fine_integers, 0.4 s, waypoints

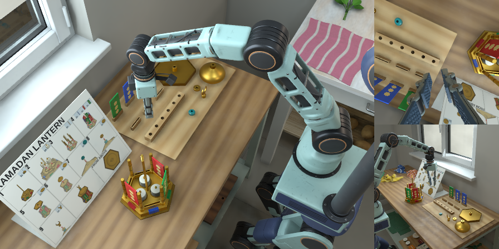R 578 117 210, 3 -4 -100, -64 77 -5, 24. Base. Camera 70 757 1242, 29 -51 -81, -87 -50 1
57790,11670,21002,-10601,29383,-816,2400,0,0,0

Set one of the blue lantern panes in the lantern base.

65973,3198,18715,-16655,25957,-1154,2400,-4,4,1
